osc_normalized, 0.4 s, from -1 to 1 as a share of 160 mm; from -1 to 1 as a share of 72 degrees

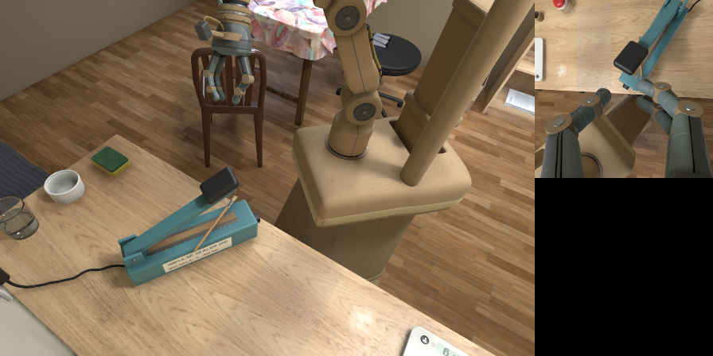R 387 70 396, 19 51 -84, 74 -63 -22, 24, tips 0 -20 122, 10 19 123, -10 19 123. Camera 438 594 790, -16 -61 -77, -98 20 5

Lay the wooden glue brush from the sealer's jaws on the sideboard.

[0.006, -0.001, -0.217, 0.000, 0.000, 0.000, 0.54, 0.000, 0.000, 0.000, 0.000, 0.000, 0.000, 0.000, 0.000, 0.000]
